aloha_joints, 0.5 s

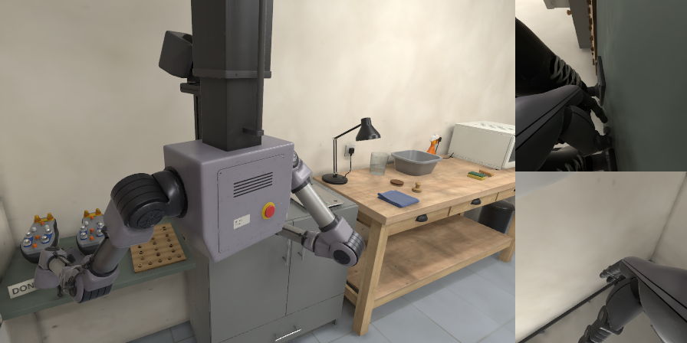R joints -47 18 140 42 64 -153, 237 -423 385, 2 -73 68, 82 40 41, 96, tips 15 -12 123, 26 105 124, 5 106 125, -16 106 122, -40 102 103. L joints 27 16 55 84 -40 -140, 686 314 16, 84 12 -52, -24 96 -17, 11, tips 15 -28 125, 22 -64 125, 5 -44 74, -11 -40 66, -27 -38 59. Torso joints 476. Base. Camera -567 438 813, 69 -64 -34, -67 -74 3
[0.469, 0.281, 0.962, 1.465, -0.704, -2.445, 0.11, 0.015, -0.028, 0.125, 0.022, -0.064, 0.125, 0.005, -0.044, 0.074, -0.011, -0.040, 0.066, -0.027, -0.038, 0.059, -0.812, 0.308, 2.435, 0.731, 1.118, -2.662, 1.00, 0.015, -0.012, 0.123, 0.026, 0.105, 0.124, 0.005, 0.106, 0.125, -0.016, 0.106, 0.122, -0.040, 0.102, 0.103, 0.476, 0.000, 0.000, 0.000]

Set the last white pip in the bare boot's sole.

[0.533, 0.272, 0.860, 1.493, -0.708, -2.507, 0.11, 0.015, -0.028, 0.125, 0.022, -0.064, 0.125, 0.005, -0.044, 0.074, -0.011, -0.040, 0.066, -0.027, -0.038, 0.059, -0.811, 0.308, 2.435, 0.731, 1.118, -2.662, 1.00, 0.015, -0.012, 0.123, 0.026, 0.105, 0.124, 0.005, 0.106, 0.125, -0.016, 0.106, 0.122, -0.040, 0.102, 0.103, 0.476, 0.000, 0.000, 0.000]
